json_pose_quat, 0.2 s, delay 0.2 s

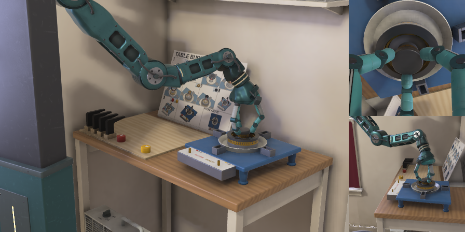R 524 -329 123, 0 -1 -100, -35 94 -1, 42, tips 0 -29 152, 26 15 152, -25 14 152. Base. Camera -923 -949 646, 81 50 -29, 52 -85 0
{"arm": {"position": [0.524, -0.329, 0.123], "rotation": [0.001, -0.180, 0.984, -0.004], "gripper": 0.042, "thumb": [0.000, -0.029, 0.152], "index": [0.026, 0.015, 0.152], "middle": [-0.025, 0.014, 0.152]}, "base": [0.000, 0.000, 0.000]}

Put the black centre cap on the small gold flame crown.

{"arm": {"position": [0.524, -0.329, 0.122], "gripper": 0.045, "thumb": [0.000, -0.031, 0.152], "index": [0.028, 0.016, 0.152], "middle": [-0.026, 0.015, 0.152]}}
